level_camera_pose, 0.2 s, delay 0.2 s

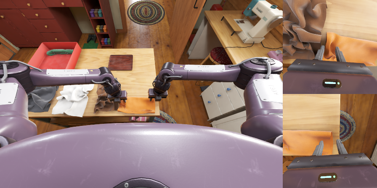R 92 641 294, -7 100 5, 100 7 4, 44. L -140 664 291, 7 100 6, 100 -7 4, 37. Base. Head 0 63. Camera 699, 0 89 46, 100 0 0
R523660323493600505600507504044 L465666323507600506600493504037 B500500500 E500500

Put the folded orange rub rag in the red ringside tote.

L464660323507600505600493504040
